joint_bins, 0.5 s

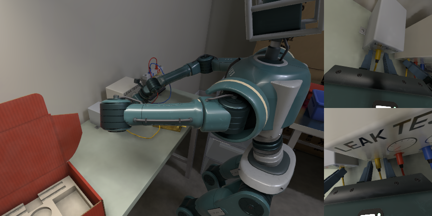R joints 78 5 -101 66 -130 49 73, 627 58 50, 59 23 -78, 16 -97 -17, 31. L joints 90 42 -120 94 -143 33 104, 606 193 50, 67 -19 -72, 12 -93 35, 31. Torso joints 364. Base. Camera -79 718 671, 50 -67 -54, -79 -61 3

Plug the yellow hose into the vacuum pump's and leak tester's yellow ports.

148 159 135 194 127 159 148 72 161 161 119 182 136 147 124 71 121 128 128 128
